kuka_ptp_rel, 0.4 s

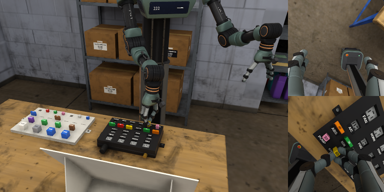R joints 22 -5 69 -10 -89 63, 547 -220 58, 4 -9 -99, 48 -87 10, 0, tips 0 -9 144, 12 12 147, -12 1 144. L joints 22 20 93 21 -115 91, 511 353 203, 0 0 -100, 0 -100 0, 126, tips 0 75 145, 12 -74 147, -12 -74 147. Torso joints 916. Base. Camera 1396 -466 678, -85 22 -48, 24 97 1

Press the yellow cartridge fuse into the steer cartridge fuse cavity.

R: PTP_REL {A1 -0.13, A2 0.00, A3 -0.67, A4 -0.16, A5 0.86, A6 0.93}
